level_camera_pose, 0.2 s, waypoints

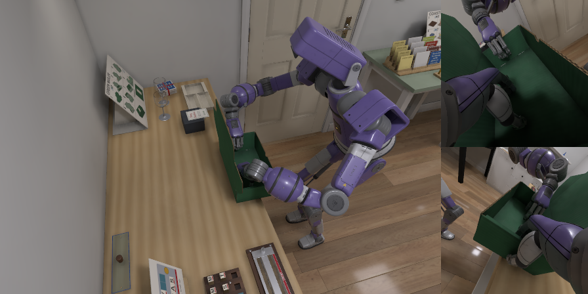R 64 982 991, 1 100 -2, 23 -2 -97, 28, tips 15 26 124, 21 68 125, 4 70 125, -12 67 121. L 96 1003 776, -1 100 1, 35 1 -94, 67, tips 16 -5 124, 21 -86 125, 4 -86 125, -13 -88 122. Base. Camera 1820, -2 71 70, 100 2 0
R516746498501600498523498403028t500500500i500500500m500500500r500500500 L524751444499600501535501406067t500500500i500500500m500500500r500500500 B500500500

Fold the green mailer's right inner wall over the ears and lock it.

R515746498502600494523494403009t501509498i500491498m500496499 L524754444500600501535501406063t499496501i501500500m499500501 B500501500
